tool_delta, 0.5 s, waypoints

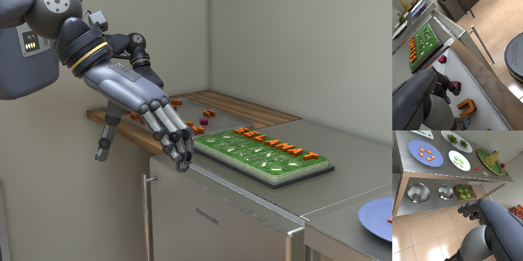R -76 259 713, 0 100 0, 98 0 -21, 96, tips 15 -12 123, 21 106 124, 4 106 125, -13 107 122, -28 104 102. L -167 465 1709, 0 100 0, -47 0 88, 25, tips 15 -19 124, 15 -75 125, 6 -43 74, -10 -40 66, -21 -39 60. Base. Camera 510, 0 30 95, 100 2 0

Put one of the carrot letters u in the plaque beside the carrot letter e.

R500501499 L500500520500500500492t500496500i501504500m500500499r500499500l500500500 B500500500
